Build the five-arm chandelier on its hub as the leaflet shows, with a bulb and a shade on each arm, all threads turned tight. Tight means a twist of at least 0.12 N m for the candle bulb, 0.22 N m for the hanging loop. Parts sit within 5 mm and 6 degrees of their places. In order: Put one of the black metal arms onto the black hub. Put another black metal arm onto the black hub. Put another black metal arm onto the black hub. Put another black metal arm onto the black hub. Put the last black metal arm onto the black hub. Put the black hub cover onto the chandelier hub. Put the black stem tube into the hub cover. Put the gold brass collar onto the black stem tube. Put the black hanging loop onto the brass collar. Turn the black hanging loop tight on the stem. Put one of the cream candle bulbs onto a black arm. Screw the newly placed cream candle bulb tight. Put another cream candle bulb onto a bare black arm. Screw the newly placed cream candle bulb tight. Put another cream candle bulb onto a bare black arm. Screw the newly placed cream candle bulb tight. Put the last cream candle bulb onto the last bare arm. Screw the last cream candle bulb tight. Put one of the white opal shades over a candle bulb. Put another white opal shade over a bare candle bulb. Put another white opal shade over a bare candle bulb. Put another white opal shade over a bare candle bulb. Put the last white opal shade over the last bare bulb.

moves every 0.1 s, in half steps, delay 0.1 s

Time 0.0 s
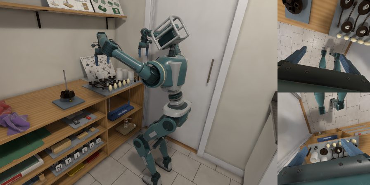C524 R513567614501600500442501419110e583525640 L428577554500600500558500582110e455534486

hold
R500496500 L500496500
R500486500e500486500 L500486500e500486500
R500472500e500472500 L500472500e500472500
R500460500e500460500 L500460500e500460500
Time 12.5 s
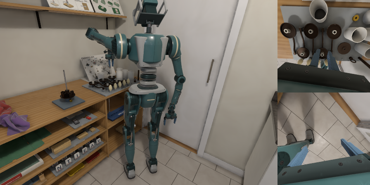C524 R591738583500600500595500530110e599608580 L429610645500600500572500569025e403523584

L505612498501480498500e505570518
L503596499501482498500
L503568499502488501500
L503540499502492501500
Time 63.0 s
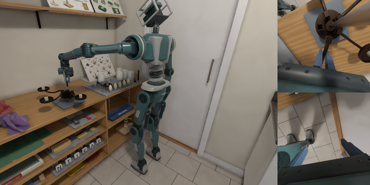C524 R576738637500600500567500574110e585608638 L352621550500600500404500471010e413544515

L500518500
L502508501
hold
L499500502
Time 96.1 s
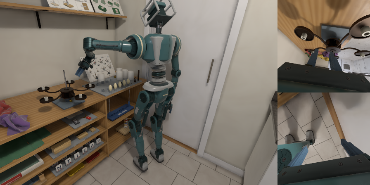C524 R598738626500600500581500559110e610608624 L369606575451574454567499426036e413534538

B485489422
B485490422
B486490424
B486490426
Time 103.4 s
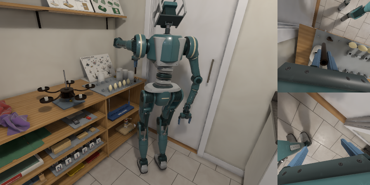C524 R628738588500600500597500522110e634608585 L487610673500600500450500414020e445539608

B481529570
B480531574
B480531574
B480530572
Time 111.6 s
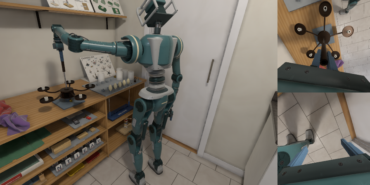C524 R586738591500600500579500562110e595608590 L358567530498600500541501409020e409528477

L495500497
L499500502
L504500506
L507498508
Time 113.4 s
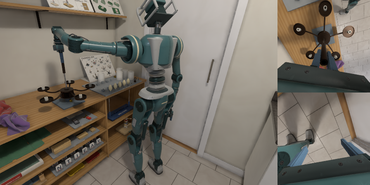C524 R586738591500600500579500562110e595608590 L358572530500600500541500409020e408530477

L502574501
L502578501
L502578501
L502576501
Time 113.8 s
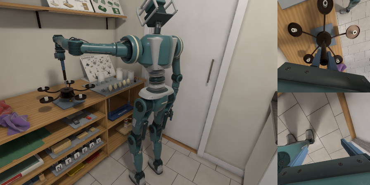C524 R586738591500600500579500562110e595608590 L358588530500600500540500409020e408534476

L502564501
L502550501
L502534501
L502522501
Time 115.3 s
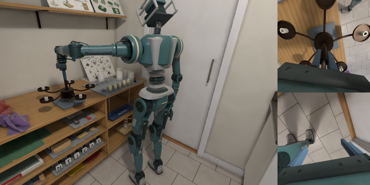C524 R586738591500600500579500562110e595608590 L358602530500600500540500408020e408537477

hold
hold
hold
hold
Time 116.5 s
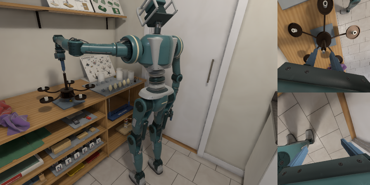C524 R586738591500600500579500562110e595608590 L358580531500600501540501409045e408533476

L500474500
hold
hold
hold
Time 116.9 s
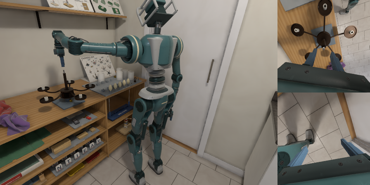C524 R586738591500600500579500562110e595608590 L358577531500600500541500409045e408532477

hold
L500500500
B501499497
B505497488
B511494475
B517490462
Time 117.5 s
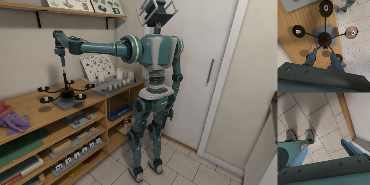C524 R588738591500600500581500559110e597608591 L358576538500600501537501407045e406532483

B522487451
B526485441
B529483433
B531481427
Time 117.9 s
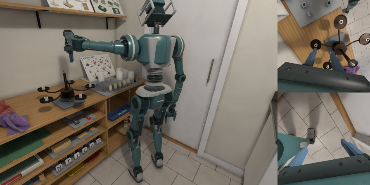C524 R597738594500600500589500545110e606608592 L361577580500600500521500402045e400532518

B532479424
B533478421
B533479422
B532480425
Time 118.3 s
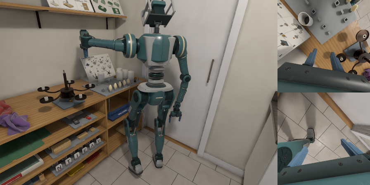C524 R611738594500600500597500523110e618608590 L378577636500600500498500400045e401532566

B530481430
B527483436
B524486443
B520489454
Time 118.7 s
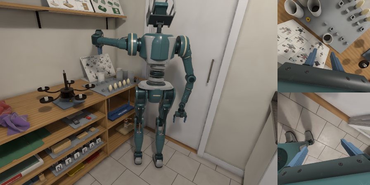C524 R622738592499600500600501504110e628608587 L401576678500600500479500402045e411532605

B515491466
B510494478
B504498490
hold
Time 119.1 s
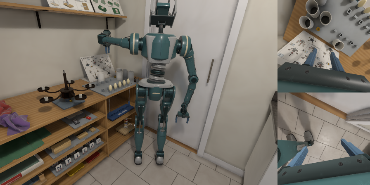C524 R626738591499600500600501497110e632608585 L412576693500600500472500404045e416532619

hold
hold
hold
hold
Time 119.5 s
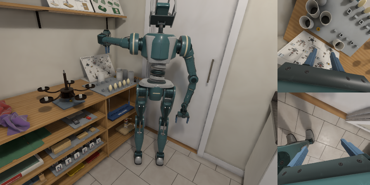C524 R625738591500600500600500497110e632608585 L412576692500600500472500404045e416532618

hold
L505512503500506500500
L512530508500516500500
L523556513500532500500
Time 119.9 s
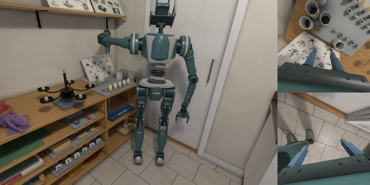C524 R625738591500600500600500497110e632608585 L413579693500600500467500406045e416532619

L531580518500544500500
L540600524500554500500
L545610526502560501500
L545612526502562501500
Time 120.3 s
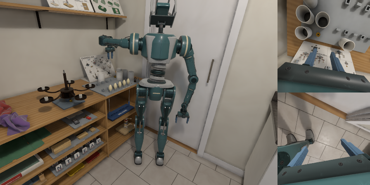C524 R625738591500600500600500497110e632608585 L421599698500600500434500425045e418538624

L541614525502564501500
L536616522500564500500
L530618517500562500500e530538539
L523612513503558499500
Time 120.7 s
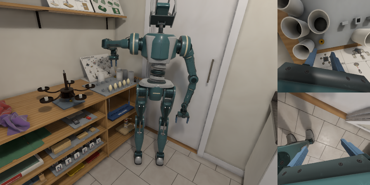C524 R625738591500600500600500497110e632608585 L429624702500600499407500462045e424546632

L514600509503552499500
L505570503502538501500
L502542501502522501500
L500518500502510501500
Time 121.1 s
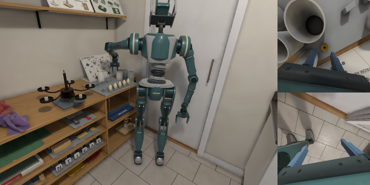C524 R625738591500600500600500497110e632608585 L430640703500600500400500490045e428553636

L500506500500504500500
L500502500
hold
hold
hold
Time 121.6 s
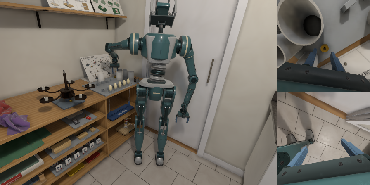C524 R625738591500600500600500497110e631608585 L431641703500600500400500492045e429553636

hold
L498500499
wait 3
L498510499
L495520497
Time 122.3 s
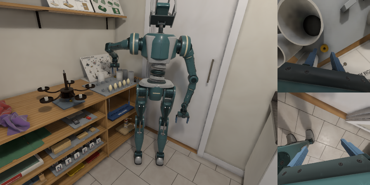C524 R625738591500600500600500497110e631608585 L430641703500600500400500492045e429554636

L496536498
L498546499
L498544499
L500530500
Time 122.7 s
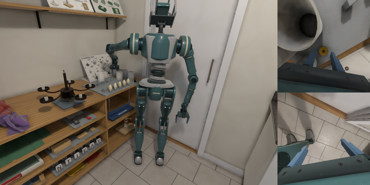C524 R625738591500600500600500497110e631608585 L430649703500600500400500492045e432558638

L500514500
hold
hold
L500500500500502500478
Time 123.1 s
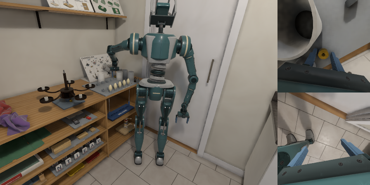C524 R625738591500600500600500497110e631608585 L430652703500600500400500492045e432559638

hold
hold
hold
hold
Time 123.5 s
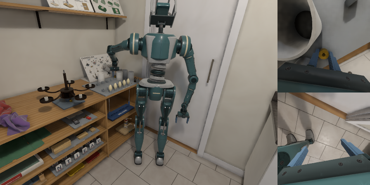C524 R625738591500600500600500497110e631608585 L429652703500600500400500493030e433559638

hold
hold
L500500500500500500490
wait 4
L500486500
L500466500
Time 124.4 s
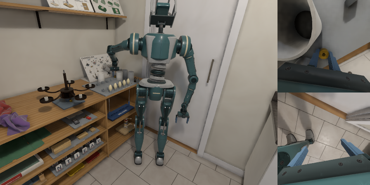C524 R625738591500600500600500497110e631608585 L430651703500600500400500493029e432559638

L499434502
L500408500
L500396500
L498402499
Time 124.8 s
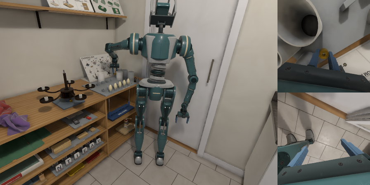C524 R625738591500600500600500497110e631608585 L429636703500600500400500493029e426550634

L500424500
L500452500
L500480500
L500494500
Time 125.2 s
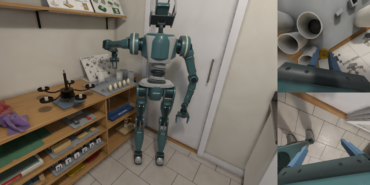C524 R625738591500600500600500497110e631608585 L429622703500600500400500493029e424545632

hold
hold
B498501503
B495503511
B489505524
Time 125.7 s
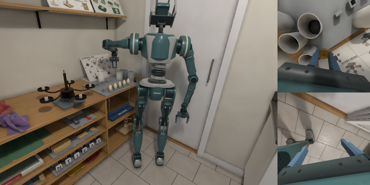C524 R625738591500600500600500498110e631608586 L428622701500600500400500492029e422545629

B483508537
B477510549
B472512559
B469514566
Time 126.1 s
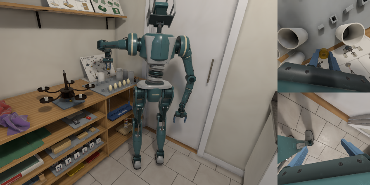C524 R617738593500600500599500512110e624608588 L407622675500600500402500478029e412545603

B466515572
B463515576
B462515578
B463515578
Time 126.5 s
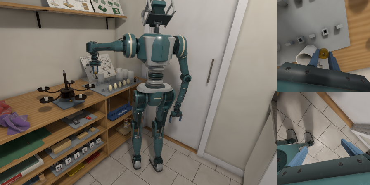C524 R605738593500600500594500533110e613608590 L382622626500600500410500457029e402546558

B465515575
B467514571
B470513563
B474511555
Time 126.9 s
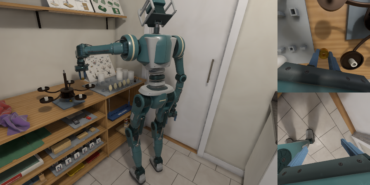C524 R594738591500600500585500552110e602608590 L368622577500600500420500439029e402545515

B479509545
B485507533
B491505520
hold
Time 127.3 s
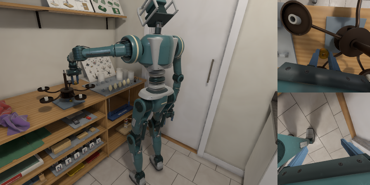C524 R588738590500600500579500561110e597608589 L366622552500600500427500432029e406545493

hold
hold
hold
hold
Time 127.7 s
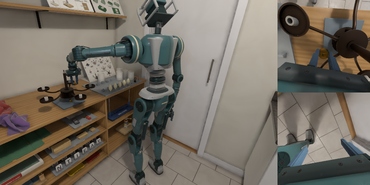C524 R588738590500600500579500561110e596608589 L366622552500600500427500431029e406546494

L500484500
L500462500
L500428500
L501400498
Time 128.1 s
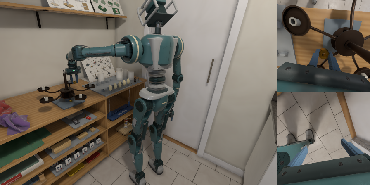C524 R588738590500600500579500561110e596608589 L366614552500600500427500431029e406543491

L500380491
L497374479
L495378455498498499500
L493390432
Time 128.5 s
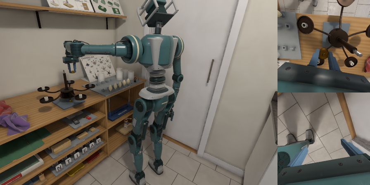C524 R588738590500600500579500561110e596608589 L365588547500600500428500431029e407535485

L489418408
L487446398
L488480414
L493504441
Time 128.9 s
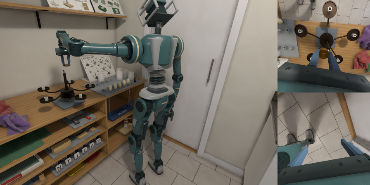C524 R588738590500600500579500561110e596608589 L363576528500600500428500431029e410533472

L497522470500498500500
L498528490
L500522500500500500500
hold
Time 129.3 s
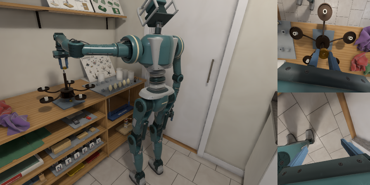C524 R588738590500600500579500561110e596608589 L363581524500600500429500430029e412535469

L502502501
hold
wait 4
L499500502
hold
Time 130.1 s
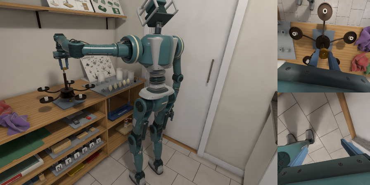C524 R588738590500600500579500561110e596608589 L363581524500600500428500430029e412535469

hold
hold
L489504513
L479506525
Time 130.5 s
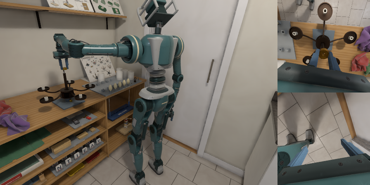C524 R588738590500600500579500561110e596608589 L362581525500600500428500430029e411535470

L474508530
L478508527
L485504517
hold
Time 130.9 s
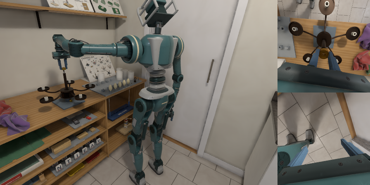C524 R588738590500600500579500561110e596608589 L357583531500600500428500430029e409535477

hold
L501500498
hold
hold
hold
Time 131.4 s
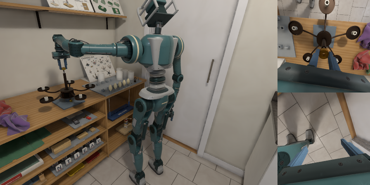C524 R588738590500600500579500561110e596608589 L357583531500600500428500430029e409535477

L500502500
L501506498
L501510498
L500512500
L499512502
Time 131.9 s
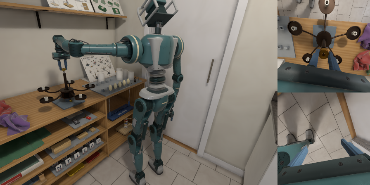C524 R588738590500600500579500561110e596608589 L357585530500600500428500430029e409535477

L500512500
L500510500
L500510500
L500512500
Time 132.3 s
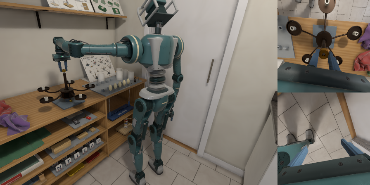C524 R588738590500600500579500561110e596608589 L357587530500600500428500430029e409536477

L500512500
L500512500e502496501
L500510500
L500510500
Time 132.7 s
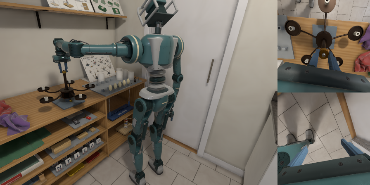C524 R588738590500600500579500561110e596608589 L357590530500600500428500430029e409535477

L500508500
R500500500 L500500500
hold
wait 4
L499500502500500500515
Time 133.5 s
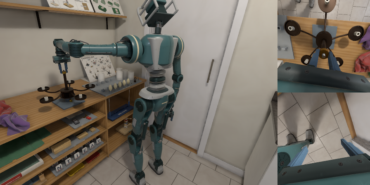C524 R588738590500600500579500561110e596608589 L357590530500600500428500430029e409536477

L501500503
hold
hold
hold
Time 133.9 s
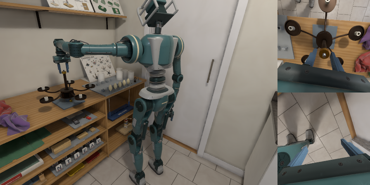C524 R588738590500600500579500561110e596608589 L357590531500600500428500430044e409536477

L500492500
L500480500
L500458500
L500438500500500500476
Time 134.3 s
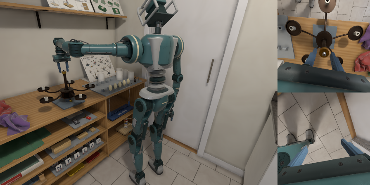C524 R588738590500600500579500561110e596608589 L357586531500600500428500430044e409535477

L500438500
L500454500
L498474499
hold
